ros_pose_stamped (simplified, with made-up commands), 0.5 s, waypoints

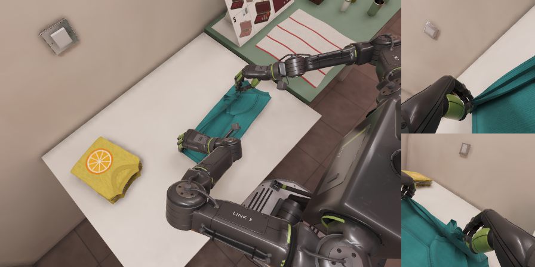R 482 -220 91, 28 34 -90, 93 15 34, 0, tips 16 44 122, 21 57 125, 4 55 124, -13 52 122, -28 54 109. L 534 81 43, 39 20 -90, -91 -3 -40, 0, tips 15 -43 122, 21 -57 125, 4 -56 125, -12 -52 122, -28 -53 109. Base. Camera 249 331 942, 27 -32 -91, -82 -57 -4
right_pose: {position: {x: 0.4823, y: -0.2199, z: 0.0909}, orientation: {x: 0.613, y: 0.757, z: 0.225, w: 0.000}}
right_gripper: {position: 0.0000}
right_thumb: {thumb_x: 0.0160, thumb_y: 0.0440, thumb_z: 0.1219}
right_index: {index_x: 0.0208, index_y: 0.0574, index_z: 0.1251}
right_middle: {middle_x: 0.0043, middle_y: 0.0547, middle_z: 0.1241}
right_ring: {ring_x: -0.0126, ring_y: 0.0523, ring_z: 0.1216}
right_little: {little_x: -0.0278, little_y: 0.0544, little_z: 0.1093}
left_pose: {position: {x: 0.5343, y: 0.0810, z: 0.0426}, orientation: {x: -0.715, y: 0.662, z: -0.075, w: 0.212}}
left_gripper: {position: 0.0000}
left_thumb: {thumb_x: 0.0153, thumb_y: -0.0429, thumb_z: 0.1223}
left_index: {index_x: 0.0212, index_y: -0.0574, index_z: 0.1255}
left_middle: {middle_x: 0.0041, middle_y: -0.0560, middle_z: 0.1249}
left_ring: {ring_x: -0.0123, ring_y: -0.0517, ring_z: 0.1217}
left_little: {little_x: -0.0280, little_y: -0.0531, little_z: 0.1092}
base: {forward: 0.0000, left: 0.0000, turn_left: 0.000}

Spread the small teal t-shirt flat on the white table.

right_pose: {position: {x: 0.4616, y: -0.2193, z: 0.0738}, orientation: {x: 0.543, y: 0.811, z: 0.214, w: 0.036}}
right_thumb: {thumb_x: 0.0168, thumb_y: 0.0529, thumb_z: 0.1182}
right_index: {index_x: 0.0208, index_y: 0.0499, index_z: 0.1227}
right_middle: {middle_x: 0.0045, middle_y: 0.0525, middle_z: 0.1233}
right_ring: {ring_x: -0.0126, ring_y: 0.0531, ring_z: 0.1216}
right_little: {little_x: -0.0277, little_y: 0.0543, little_z: 0.1093}
left_pose: {position: {x: 0.5268, y: 0.0810, z: 0.0368}, orientation: {x: -0.719, y: 0.646, z: -0.087, w: 0.242}}
left_thumb: {thumb_x: 0.0167, thumb_y: -0.0545, thumb_z: 0.1175}
left_index: {index_x: 0.0206, index_y: -0.0481, index_z: 0.1223}
left_middle: {middle_x: 0.0046, middle_y: -0.0524, middle_z: 0.1235}
left_ring: {ring_x: -0.0123, ring_y: -0.0525, ring_z: 0.1217}
left_little: {little_x: -0.0279, little_y: -0.0531, little_z: 0.1092}
base: {forward: -0.0001, left: 0.0000, turn_left: 0.000}
